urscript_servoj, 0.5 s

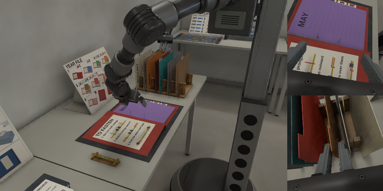R joints 80 52 -123 76 -28 41 37, 511 -352 210, -4 67 -74, 100 -1 -6, 14. L joints 68 59 -122 86 -17 31 -149, 415 339 145, -1 -70 -71, -100 1 0, 110. Torso joints 914. Base. Camera -40 1306 690, 35 -83 -43, -92 -39 1
servoj([1.4004, 0.9067, -2.1491, 1.3197, -0.4915, 0.7157, 0.6399]) # right
rq_move(222) # right
servoj([1.1783, 1.0263, -2.1245, 1.5091, -0.2950, 0.5435, -2.5984]) # left
rq_move(0) # left
set_torso([0.914])
set_base([0.000, 0.000, 0.0000])

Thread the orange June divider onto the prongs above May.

servoj([1.3907, 0.9034, -2.1452, 1.3168, -0.4848, 0.7098, 0.6406]) # right
set_base([0.000, 0.000, -0.0004])
